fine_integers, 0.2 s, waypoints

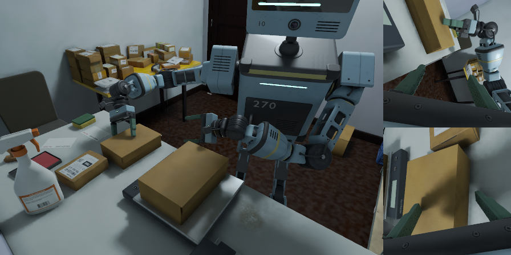R 362 -604 953, 60 32 -74, -9 -89 -46, 104. L 306 -338 999, -18 -94 -30, -64 -12 75, 82. Camera 1056 -100 1494, -82 -24 -53, -28 96 0
36203,-60396,95262,-25722,3260,-8246,10409,30573,-33752,99931,17250,-7732,3238,8196

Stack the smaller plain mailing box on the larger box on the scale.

36041,-60121,95069,-25808,3245,-8198,10387,30603,-33773,99907,17253,-7729,3235,8196
